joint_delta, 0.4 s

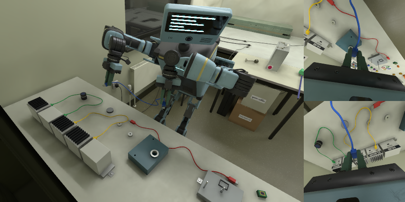R joints 150 41 -99 99 -87 88 -111, 577 -216 239, 36 -6 -93, 20 98 2, 16. L joints 144 27 -87 103 -89 101 -76, 525 114 242, 34 13 -93, -49 87 -6, 16. Torso joints 332. Base. Camera 1075 386 729, -66 -41 -62, -57 82 7

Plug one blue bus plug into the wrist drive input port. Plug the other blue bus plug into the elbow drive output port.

R503518502479514481394484 L503447510463503490462484 B500500500
